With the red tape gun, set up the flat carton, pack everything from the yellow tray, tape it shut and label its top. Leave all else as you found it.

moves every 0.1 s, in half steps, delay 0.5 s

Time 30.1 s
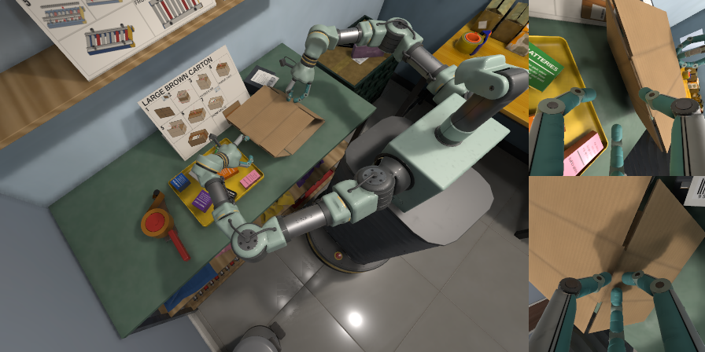C566 R522706429466590472570544557018t500483646i515509646m485508647e613658455 L472712373539564566533424555070t500544647i537479646m463479646e487669275

hold
hold
hold
Rt500498502m499499501
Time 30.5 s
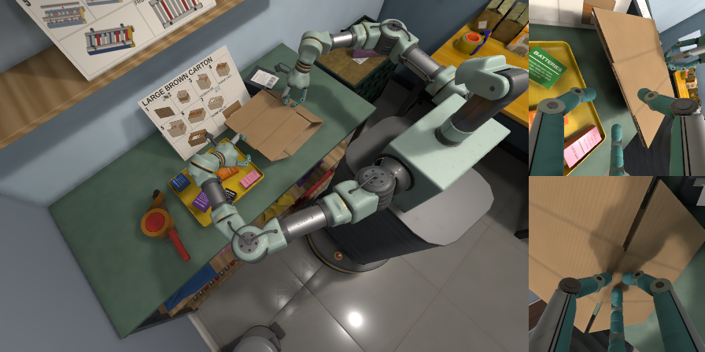C566 R519708426470592476572538558019t500483646i515509646m484509647e607657451 L471707371539565566534424555069t500542647i537479646m463479646e488668274

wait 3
Rt500497501m499498500
hold
Rt500496501
Rt500497502
Rt500497502
Rt500497502
hold
Rt500496502
hold
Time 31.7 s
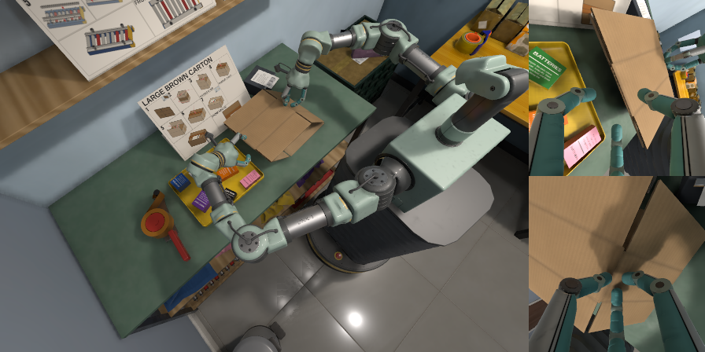C566 R519708426470592476572539558019t500483646i515509646m484509647e607657451 L471707372539564566534424555069t500542646i537479646m463479646e488668275

Rm500499500
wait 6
R508496504498500502500t500486501i508504500m492504499
R514484510494500506500t500475501i515508500m483509499
R524464524488500514500t500466498i521512500m478513499
R536446536484500520500t500483499m481512500
R554442554480500526500t500497499m489507500
R566444568478500528500t500506500m497502500
R574452580476500530500i501501500m501500500
R580460588476500530500
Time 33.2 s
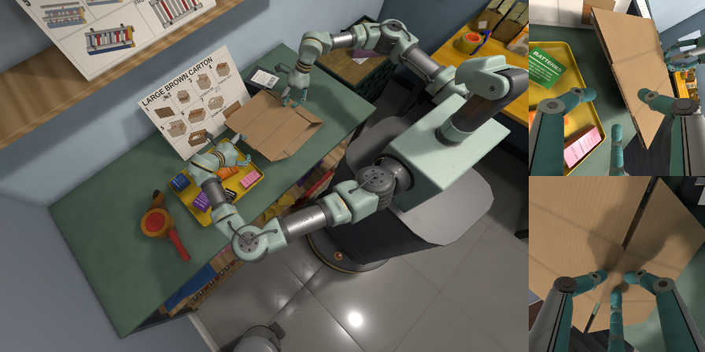C566 R519708427469592475571540558035t500471648i520512646m479511646e608657451 L471707372539564566533424555069t500542646i537479646m463479646e488668274

R582470590476500530500
R584478592478500526500
R588486596482500524500
R588492598484500520500
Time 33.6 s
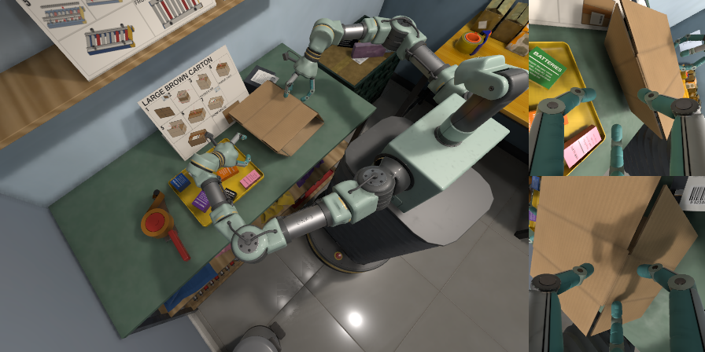C566 R525700433459585467566553554071t500456647i536521646m461522646e620659458 L471707372539564566534424555069t500542646i537479646m463479646e488668274

R568496574
R542496544
hold
hold
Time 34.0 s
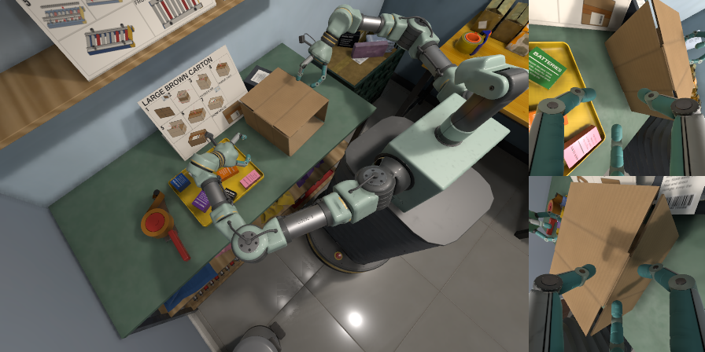C566 R537695447447573457557568546069t500458646i536521646m463522646e637665465 L471707372539564566533424555069t500542646i537479646m463479646e488668274

hold
hold
hold
hold
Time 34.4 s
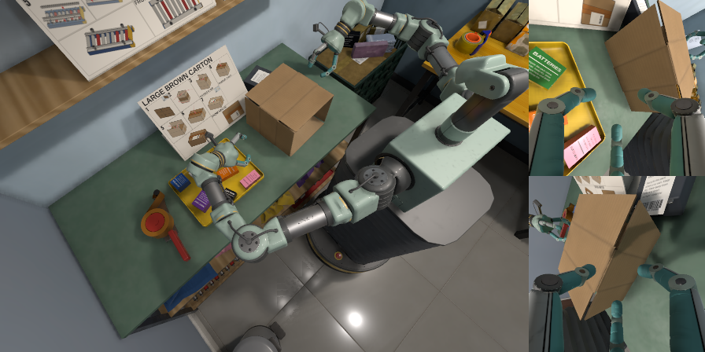C566 R547694459441565452550576541069t500458646i536521646m463522646e648669466 L471707372539565565534424555069t500542646i537479646m463479646e488668274

R504498500
R506498500
hold
hold
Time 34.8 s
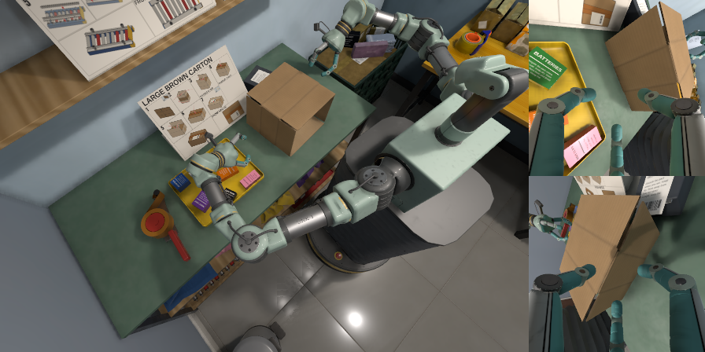C566 R548694459441565452550576541069t500458646i536521646m463522646e649669466 L471707372539564566533424555069t500542646i537479646m463479646e488668274

hold
hold
R502518498502504524500 L526508536518494496500
R500538496506510548500 L550518572536486492500
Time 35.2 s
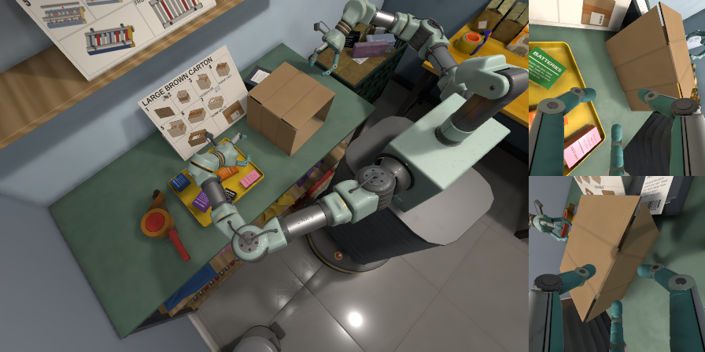C566 R548694460441565452550576541069t500458646i536521646m463522646e649669466 L471707372539564565533424555069t500542646i537479646m463479646e488668274

R500556494510514568500 L572528602550480488500
R502558494512518576500 L582528616556476486500
R500558494512518580500 L584530620560474486500e496558526
R500560494510518580500 L580532614556474486500
R496562496510520580500 L556526582542480490500
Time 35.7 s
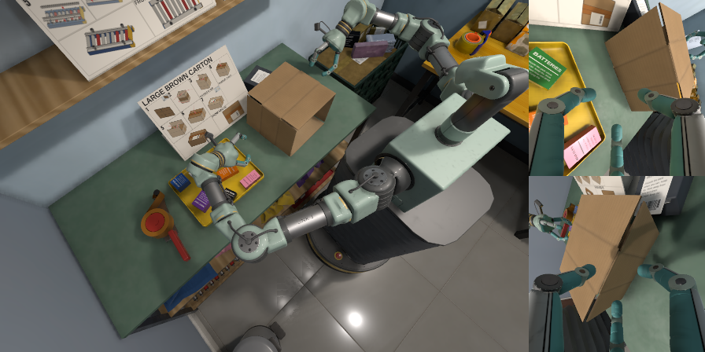C566 R548694460440564452549577541069t500458646i536521646m463522646e650670466 L471707372539563567533423554069t500542646i537479646m463479646e488668274

R498562498510520576500 L532518546
R500546498508516556500 L512506516510492498500
R502528500506510534500 L506500504
hold
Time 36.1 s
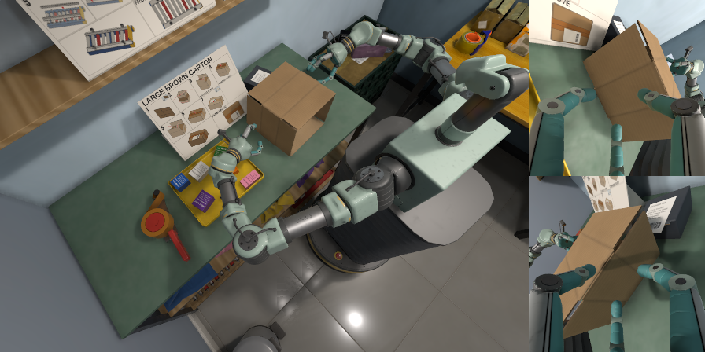C566 R547702459417540461522588543069t500458646i536521646m463522646e663690463 L482710390535540584523409534069t500542646i537479646m463479646e488674275

hold
hold
hold
R496496490 L510498506
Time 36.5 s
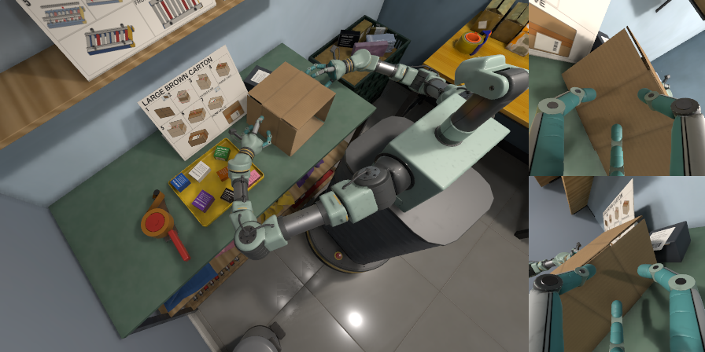C566 R546711459405506470491588547069t500458646i536521646m463522646e667715450 L489714400529523593517403519069t500542646i537479646m463479646e488682279

R488496484 L518498512
R484496478 L522496518
R484498480 L520496518
R490498484 L516496514
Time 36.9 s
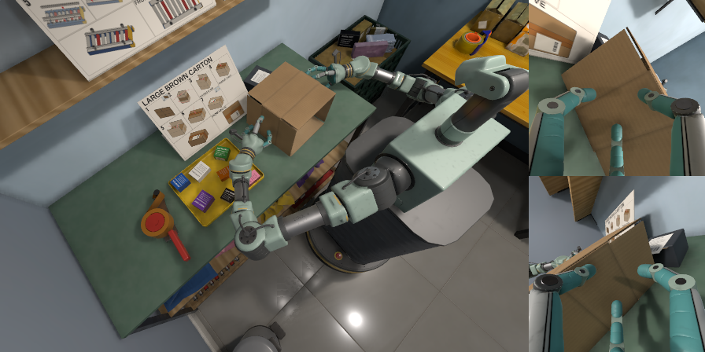C566 R546712459404500472486586548069t500458646i536521646m463522646e666720447 L489714400528522593517403518069t500542646i537479646m463479646e488682279

R492494488498502498500 L514494512500502498500
R498476488490504490500 L510474508490504490500m497501501
R502456484480506480500 L508454506480508480500
R506440478472508472500t500497501 L504440504472510472500t500502501m496502501
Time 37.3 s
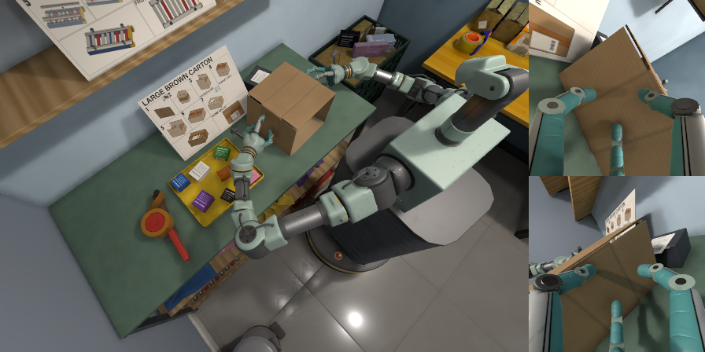C566 R544712458404500472486586548069t500458646i536521646m463522646e666720447 L491714402528523593517403518069t500542646i537479646m464479646e488682280

R508438474468508468500t500496502m500498501 L504438504466510468500
R508442472466510466500t500495502 L504442502462510466500t500504501m496503501
R508448474464510466500t500494502m500497501 L502448502460510468500t500504501m495503501
R508456474462510466500 L504454504460510468500t500505502m495504501
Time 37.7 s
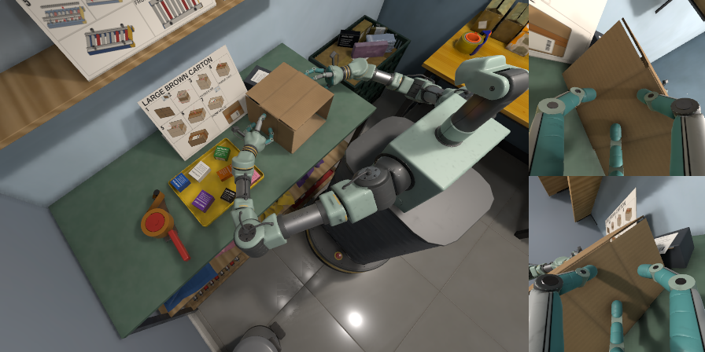C566 R543711456404501473487587547067t500461646i536521646m463522646e665720447 L491713403529523593516403519066t500540646i537479646m466478646e487682281

R510462474462510466500t500494501 L506460504460510468500t500505502
R510468474462510466500t500494501m499498501 L506466504460510468500t500505502m494503501e484468556
R510472474462510468500t500493501m499498501 L508470504460512468500t500505501e484468562
R510478474462510468500 L508474504460512468500t500505501
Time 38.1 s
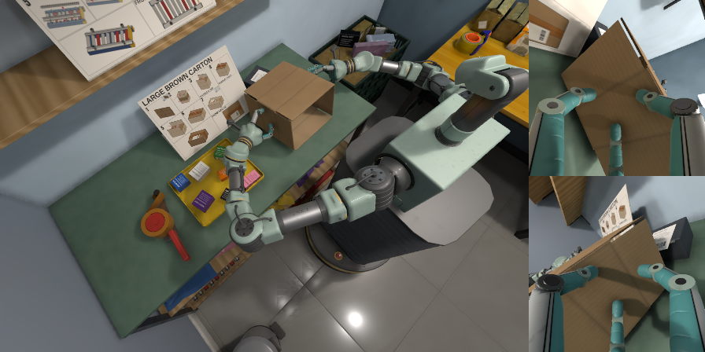C566 R544703454404511476503594533066t500461646i536521646m464523646e670706456 L491705403537531587502406533066t500539646i537479646m466477646e485674284

R510484472462510468500 L510480504460512470500t500505501
R510490472462510468500m498499500 L510486504460512470500t500505501m493501501
R510494470462508468500m497500500 L510492504458512472500
R510502470462508470500 L512498502458512470500t500505501
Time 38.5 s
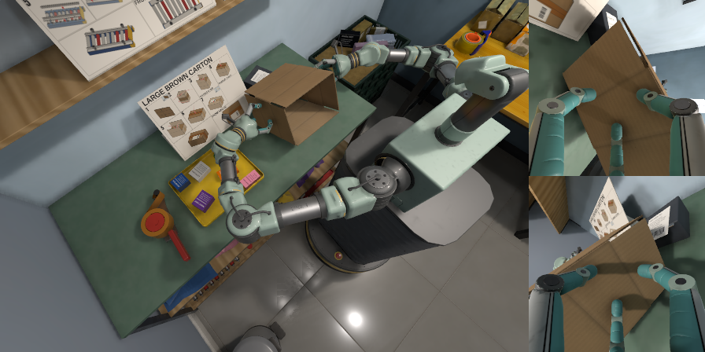C566 R546698451405523477521597513066t500459646i536521646m465521647e672691462 L490699402547541578488415551066t500541647i537479646m465479647e483669289

R512506468460508470500 L512502502458512472500
R512514466460508470500m496501501 L514510502458512472500
R512518466460508470500 L514514502458512472500m493500500
R512524466460508472500 L514520500456512474500t500505500m493499500
